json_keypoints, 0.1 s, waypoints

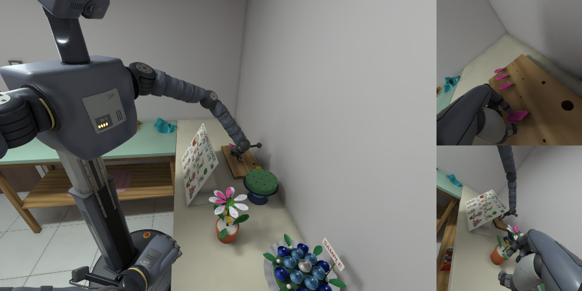R 441 -181 251, 0 42 -91, 0 91 42, 18, tips 15 24 124, 15 70 125, 6 44 74, -10 40 66, -22 39 59. L 423 603 53, -1 8 -100, 55 -83 -7, 6, tips 15 -32 124, 15 -61 126, 7 -44 71, -10 -40 63, -21 -39 57. Base. Camera 664 -408 802, -30 79 -53, 92 38 5
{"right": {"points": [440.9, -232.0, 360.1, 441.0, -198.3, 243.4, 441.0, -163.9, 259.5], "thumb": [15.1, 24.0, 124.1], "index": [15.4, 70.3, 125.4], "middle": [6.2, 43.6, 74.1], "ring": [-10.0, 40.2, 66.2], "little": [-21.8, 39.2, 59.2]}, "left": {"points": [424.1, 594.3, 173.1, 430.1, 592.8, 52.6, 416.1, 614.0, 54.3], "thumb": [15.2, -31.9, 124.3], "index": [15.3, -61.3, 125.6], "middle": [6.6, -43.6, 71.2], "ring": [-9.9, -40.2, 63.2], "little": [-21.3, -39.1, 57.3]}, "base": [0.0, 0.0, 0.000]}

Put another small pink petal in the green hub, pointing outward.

{"right": {"points": [441.1, -232.0, 360.0, 441.2, -198.1, 243.4, 441.2, -164.2, 259.3], "thumb": [15.2, 24.0, 124.1], "index": [15.3, 70.2, 125.4], "middle": [6.1, 43.6, 74.3], "ring": [-10.2, 40.4, 65.5], "little": [-21.6, 39.1, 59.2]}, "left": {"points": [424.2, 594.3, 180.1, 428.7, 595.0, 59.8, 417.7, 611.6, 61.1], "thumb": [15.2, -35.3, 123.4], "index": [15.4, -58.4, 124.8], "middle": [6.5, -43.4, 71.4], "ring": [-9.9, -40.3, 62.8], "little": [-21.1, -39.1, 57.7]}, "base": [-0.1, 0.0, 0.000]}
